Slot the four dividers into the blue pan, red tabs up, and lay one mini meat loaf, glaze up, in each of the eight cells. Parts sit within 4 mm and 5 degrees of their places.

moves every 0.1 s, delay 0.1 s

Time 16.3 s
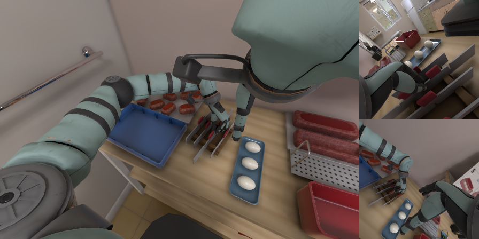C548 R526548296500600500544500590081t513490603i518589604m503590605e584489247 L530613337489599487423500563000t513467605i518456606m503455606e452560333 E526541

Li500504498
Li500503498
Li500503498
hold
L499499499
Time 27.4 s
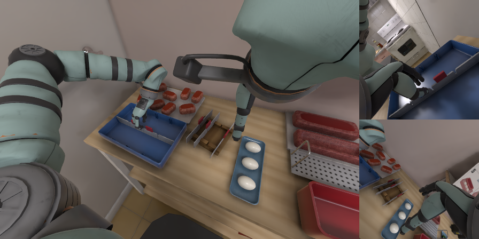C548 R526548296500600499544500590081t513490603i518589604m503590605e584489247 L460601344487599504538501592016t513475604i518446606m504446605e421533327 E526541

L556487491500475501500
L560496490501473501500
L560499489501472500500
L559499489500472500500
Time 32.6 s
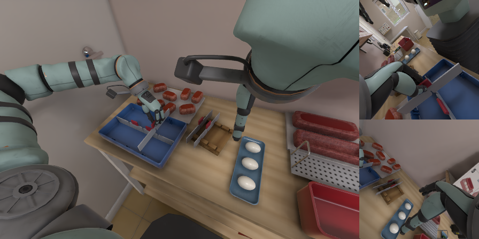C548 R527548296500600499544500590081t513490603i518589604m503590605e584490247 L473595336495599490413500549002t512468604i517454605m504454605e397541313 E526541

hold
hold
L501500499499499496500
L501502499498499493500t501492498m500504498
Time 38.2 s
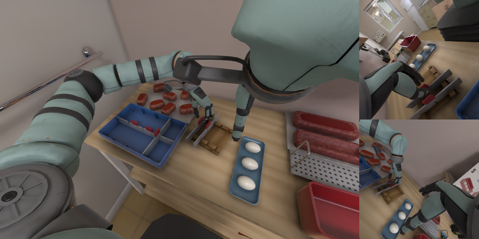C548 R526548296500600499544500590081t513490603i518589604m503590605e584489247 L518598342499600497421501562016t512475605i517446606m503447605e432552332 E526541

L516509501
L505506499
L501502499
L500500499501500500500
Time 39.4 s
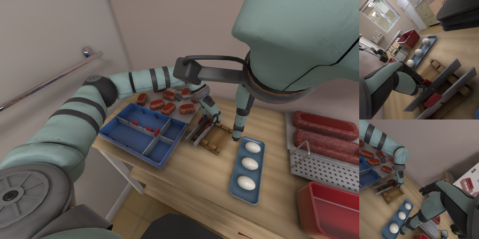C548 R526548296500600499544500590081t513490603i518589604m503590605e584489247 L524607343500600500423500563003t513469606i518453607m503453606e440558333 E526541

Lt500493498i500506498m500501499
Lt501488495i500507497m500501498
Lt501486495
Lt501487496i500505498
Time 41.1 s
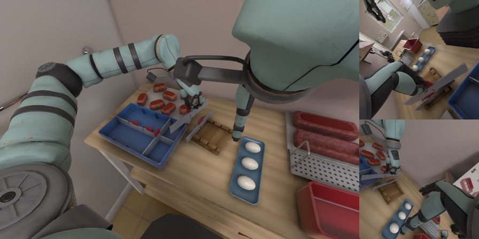C548 R526548296500600499544500590081t513490603i518589604m503590605e584489247 L501585343502600502419500558002t512469605i518457606m503453605e417545327 E526541

L450499500501497500500
L451499500501497500500
L451499500501496500500
L450500500500496500500
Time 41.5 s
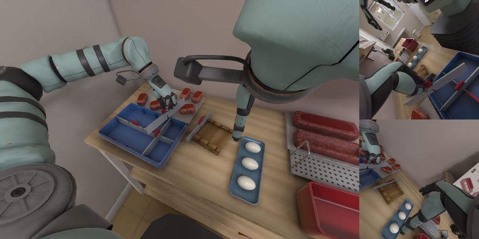C548 R526548296500600499544500590081t513490603i518589604m503590605e584490247 L481585344503600504416500554002t512469605i518457606m503453605e404542319 E526541

L451500500500497500500
L455505500501497500500
L462512500501497500500t504487496
L476517499
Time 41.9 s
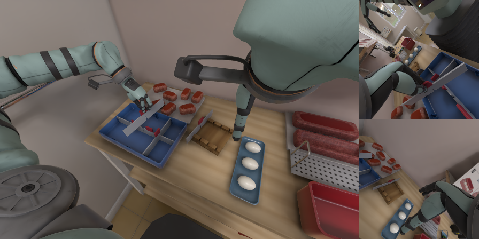C548 R527548296500600499544500590081t513490603i518589604m503590605e585490247 L461587345504600505413501550002t512469605i518457606m503453605e392535306 E526541

L489518499
L497513499
L500506499
hold
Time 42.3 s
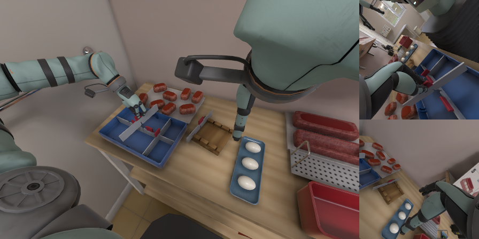C548 R527548296500600499544500590081t513490603i518589604m503590605e585490247 L456594345503600505413500549002t513469606i518457606m503453605e390534303 E526541

L500499498
hold
hold
L501497499501497500500
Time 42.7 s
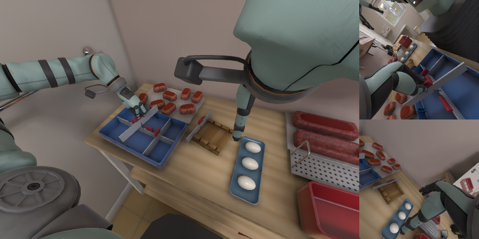C548 R527548296500600499544500590081t513490603i518589604m503590605e585490247 L456595345503600505413500549002t513469606i518457606m503453605e390535303 E526541

L501497499501495500500
L501497498500493500500
L502498498500491501500
L502498499500492501500
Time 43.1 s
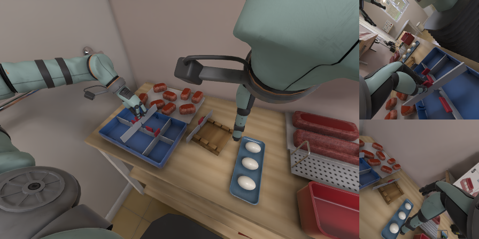C548 R527548296500600499544500590081t513490603i518589604m503590605e585490247 L456595345502600506409500541002t513469605i518456606m503453605e389534302 E526541

L501498499500494500500
L501498499501496500500
L501498498500498500500
L501498498500499500500
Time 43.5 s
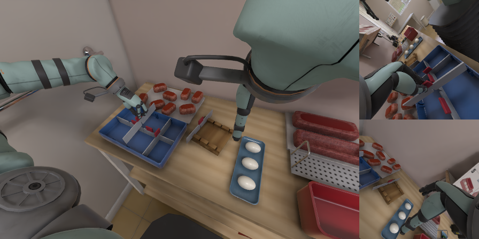C548 R527548296500600499544500590081t513490603i518589604m503590605e585490247 L456595345501600506406499534002t513469605i518456606m503453605e388532301 E526541

hold
hold
L500501498500501500500
L500504498
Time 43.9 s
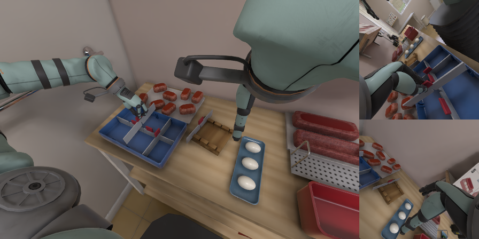C548 R527548296500600499544500590081t513490603i518589604m503590605e585490247 L456595345501600506406499534002t513469605i518456606m503453605e388532301 E526541

L500505499499501500500
L500505499
L500503497
L499501496499500501500
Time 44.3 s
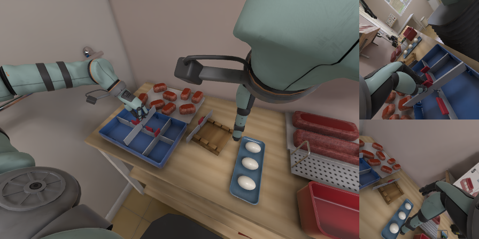C548 R527548296500600499544500590081t513490603i518589604m503590605e585490247 L456598345501600505406500534002t513469605i518456606m503453605e389534301 E526541

L500501498497500502500
L502502501496500503500
L502501501497500502500
hold
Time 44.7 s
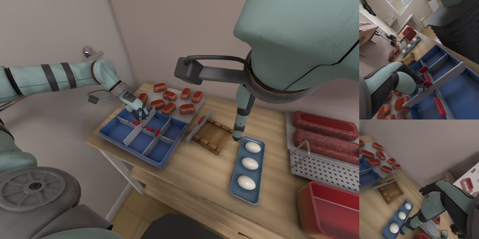C548 R527548296500600499544500590081t513490603i518589604m503590605e585490247 L456599345499600500406498535002t513469605i518456606m503453605e389535303 E526541

hold
hold
L500501499
L500504499500501500500
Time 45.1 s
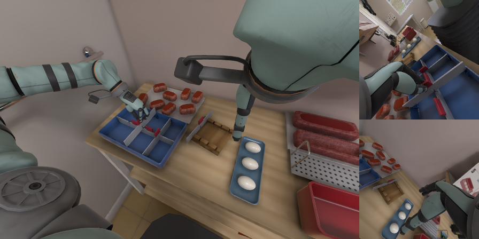C548 R527548296500600499544500590081t513490603i518589604m503590605e585490247 L456600345498600500406499535002t513469605i518456606m503453605e390536304 E526541

L500506499
L501508499500501500500
L501509499
L500509498
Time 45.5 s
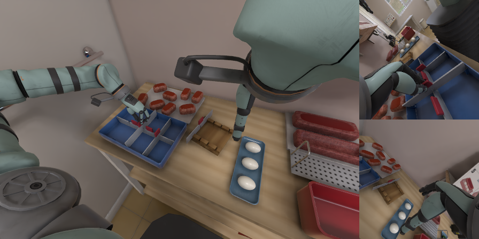C548 R527548296500600499544500590081t513490603i518589604m503590605e585490247 L456604345498600500407499536002t513469605i518456606m503453605e390538305 E526541

L500507498e502502503
L501505498e503502504
L501502499e502502503
Le501500501
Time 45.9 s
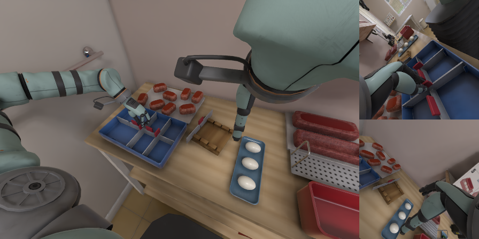C548 R527548296500600499544500590081t513490603i518589604m503590605e585489247 L456607345498600500407499536002t513469605i518456606m503453605e391538305 E526541

hold
hold
L501498499t502490497i499504499
L500500498t501497499i500501500m500501500
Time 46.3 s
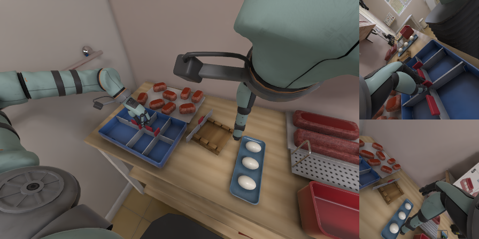C548 R526547296500600499544500590081t513490603i518589604m503590605e585489247 L456607345498600500407499536002t513469605i518456606m503453605e391538305 E526541

L500500498t500501500i500499500m500499500
Lt500501500i500499500m500499500
Lt500502500i500498501m500498500
L501496499t500502500i500496501m500497500
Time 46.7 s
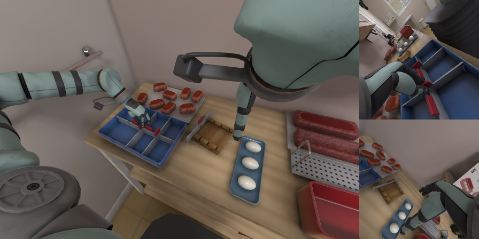C548 R526547296500600499544500590081t513490603i518589604m503590605e585489247 L456607345498600500407499536006t512472606i518455606m503452605e391538305 E526541

L501488499t501504499i500492500m500494500
L502480499t501505499i500489500m500493500
L513476499500502500500t500503499m500496500
L527476500500504500500i500497499m501500500
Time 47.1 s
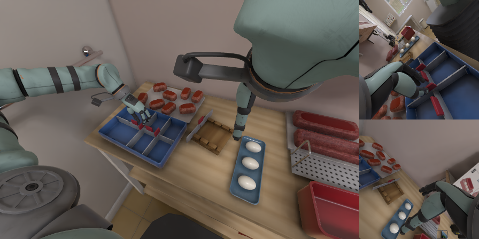C548 R526547296500600499544500590081t513490603i518589604m503590605e585489247 L457602345498600500407499536017t513475605i518447607m503446605e390536305 E526541

L542483502500506500500t500499500
L552491502500508499500i500502499
L557496502500508499500
L557498502500508499500
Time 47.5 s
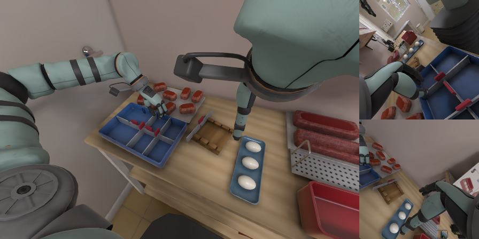C548 R526548296500600499544500590081t513490603i518589604m503590605e584489247 L480596346499600499412499547016t513475605i518446605m504446605e403543318 E526541

L557498502501508499500
L556498502501508499500
L553500501500508499500
L549502501500507499500
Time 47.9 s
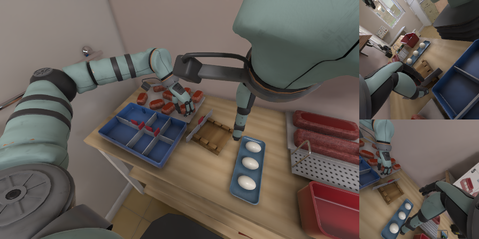C548 R526547296500600499544500590081t513490603i518589604m503590605e584489247 L501596347499600499417500556016t513475605i518446605m504446605e418548327 E526541

L539506501501505499500
L527509500501504499500
L514508500
L505505499
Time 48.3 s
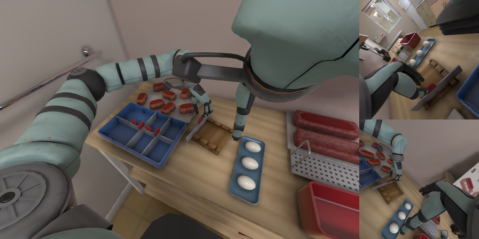C548 R526547296500600499544500590081t513490603i518589604m503590605e584489247 L516599348500600499422500563016t513475605i518446605m504446605e434552333 E526541

L501502499
L500500499
hold
hold
L500506498t500497500i500503500m500503500
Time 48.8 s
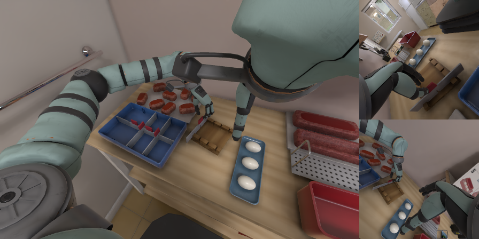C548 R526547296500600499544500590081t513490603i518589604m503590605e584489247 L517601348500600500422500563016t513475605i518446605m504446605e436553333 E526541

L500514498t500494500i500505500m500505500
L500513499i500505500
L500508499t500494500i500506500m500505500
L500504498t500495500i500506500m500505500
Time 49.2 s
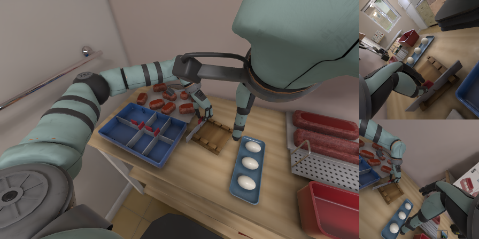C548 R526547296500600499544500590081t513490603i518589604m503590605e584489247 L517605348500600500422500563008t513470605i518450606m504450605e436555333 E526541

L500500498i500506500m500505500
Lt500496498i500502499m500500499
Lt501491496i499504497m500501498
Lt501489496i499504497
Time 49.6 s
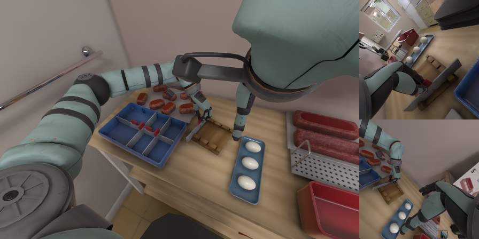C548 R526547296500600499544500590081t513490603i518589604m503590605e584489247 L517607348500600500422500563003t513469605i518454606m504454606e436556333 E526541

Li499506498m500503499
L500497499t501492497
L500495498i500507498
L501489498
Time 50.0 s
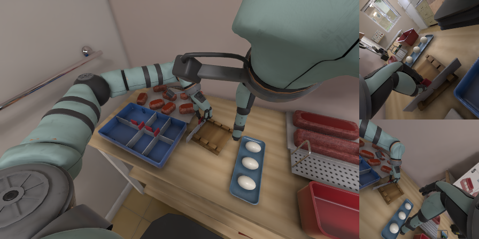C548 R526547296500600499544500590081t513490603i518589604m503590605e584489247 L517607348500600500422500563002t513468604i517453606m504453605e436556333 E526541

L501482499
L500473499
L498466498
L489461499
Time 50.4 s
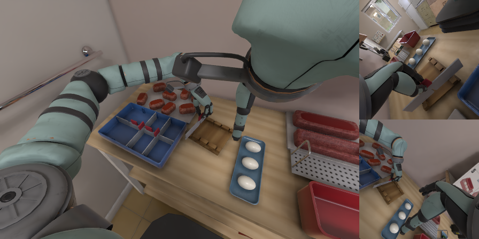C548 R526547296500600499544500590081t513490603i518589604m503590605e584489247 L517600348500600500422500563002t513468604i518454606m504453605e435552333 E526541

L477461500501499500500
L463473501501498500500
L451488502501497500500
L445496502501496500500
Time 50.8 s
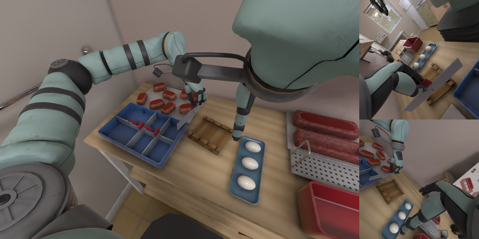C548 R526547296500600499544500590081t513490603i518589604m503590605e584489247 L507585349501600501421500561002t513468604i518454606m504453605e426544330 E526541

L444499502500496499500
L445500502500497499500
L446499503501497500500
L445499503501496500500
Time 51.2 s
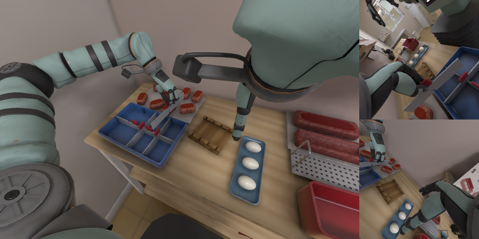C548 R526547296500600499544500590081t513490603i518589604m503590605e584489247 L483585351502600502418501557002t513468604i518454606m504453605e407541321 E526541

L445499502501497500500
L445499502501497500500
L446500502501496500500
L450504502501497501500
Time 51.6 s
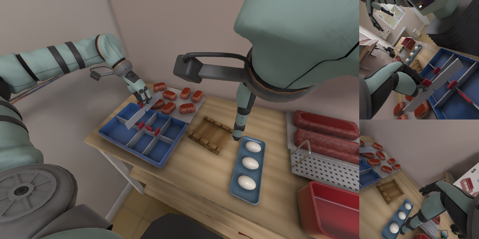C548 R526547296500600499544500590081t513490603i518589604m503590605e585489247 L459585352503600504415501552002t513468604i518454606m504453605e394536309 E526541

L457509502501498501500
L471516501500498500500
L486519500
L495514499
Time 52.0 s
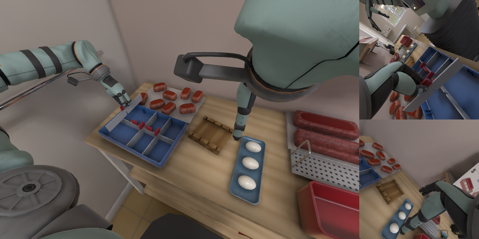C548 R527547296500600499544500590081t513490603i518589604m503590605e585489247 L440589354504600505413501549002t513468604i518454606m504453605e389532302 E526541

L499507499
L501501498
hold
hold
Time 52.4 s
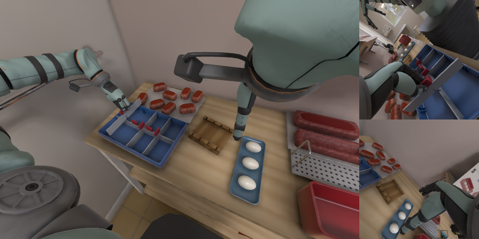C548 R527547296500600499544500590081t513490603i518589604m503590605e585489247 L439594354503600505413500548002t513468604i518454606m504453605e389533302 E526541

hold
L500502500499499497500
L500506500498498495500
L501507500498499496500
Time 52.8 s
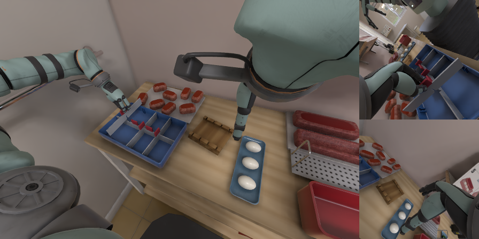C548 R527547296500600499544500590081t513490603i518589604m503590605e585489247 L439595354506600504412503547002t513468604i518454606m504453605e389534302 E526541

L501505499
L500503497499500500500
L499501496499500501500
L500501498497500502500
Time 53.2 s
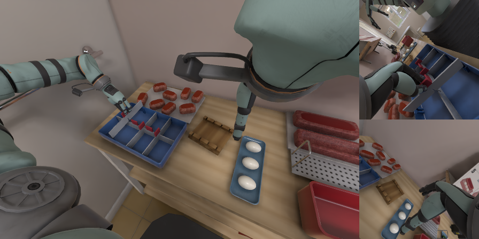C548 R527548296500600499544500590081t513490603i518589604m503590605e585489247 L439598354508600502412507547002t513468604i518454606m504453605e389535303 E526541

L502502500496500503500
L502501501497500502500
hold
hold
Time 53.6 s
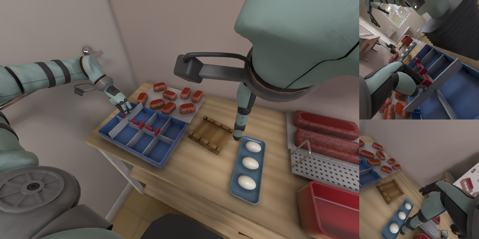C548 R527547296500600499544500590081t513490603i518589604m503590605e585489247 L439599354505600497412506547002t513468604i518454606m504453605e390537305 E526541

hold
L500500498500500500500
L500504498499500499500
L500507499
